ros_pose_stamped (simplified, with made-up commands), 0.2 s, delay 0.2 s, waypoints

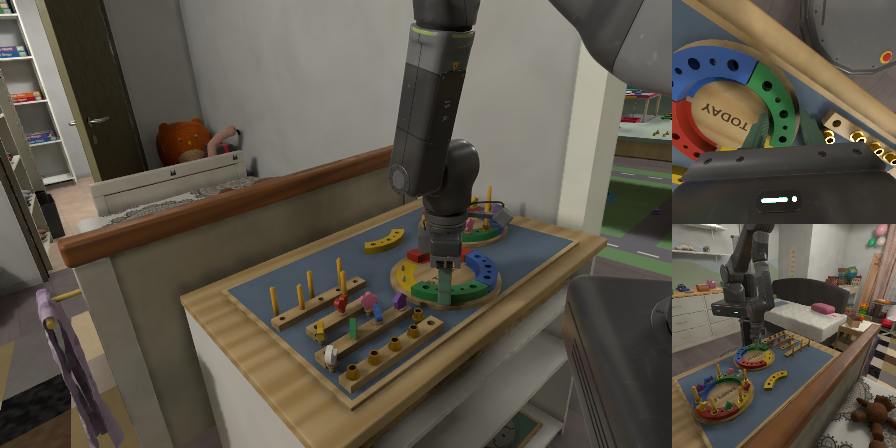R 361 273 36, 0 0 -100, -100 -7 0, 44. Base. Camera -276 232 439, 87 32 -39, 31 -95 -9
pose: {position: {x: 0.3612, y: 0.2727, z: 0.0363}, orientation: {x: 0.731, y: -0.682, z: -0.002, w: 0.000}}
gripper: {position: 0.0443}
base: {forward: 0.0000, left: 0.0000, turn_left: 0.000}

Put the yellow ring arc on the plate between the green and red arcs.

pose: {position: {x: 0.3612, y: 0.2727, z: 0.0513}, orientation: {x: 0.731, y: -0.682, z: -0.001, w: 0.001}}
base: {forward: -0.0003, left: 0.0001, turn_left: 0.000}
